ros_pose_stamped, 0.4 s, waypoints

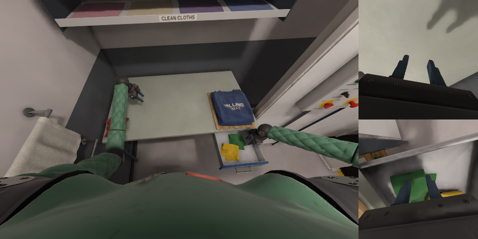R 482 -555 757, 3 4 -100, -100 -9 -4, 36. L 802 304 913, 11 -40 -91, 99 6 9, 45. Base. Head 0 58. Camera 130 -5 1664, 52 0 -85, 0 -100 0
right_pose: {position: {x: 0.4820, y: -0.5548, z: 0.7571}, orientation: {x: -0.738, y: 0.674, z: 0.001, w: 0.026}}
right_gripper: {position: 0.0359}
left_pose: {position: {x: 0.8018, y: 0.3037, z: 0.9127}, orientation: {x: 0.676, y: 0.706, z: -0.109, w: 0.181}}
left_gripper: {position: 0.0451}
base: {forward: 0.0000, left: 0.0000, turn_left: 0.000}
head: {pan: -0.002, tilt: 1.013}

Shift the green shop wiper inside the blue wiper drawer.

right_pose: {position: {x: 0.4880, y: -0.5536, z: 0.7086}, orientation: {x: -0.738, y: 0.674, z: 0.001, w: 0.026}}
left_pose: {position: {x: 0.8020, y: 0.3037, z: 0.9125}, orientation: {x: 0.676, y: 0.706, z: -0.109, w: 0.181}}
head: {pan: -0.003, tilt: 1.010}
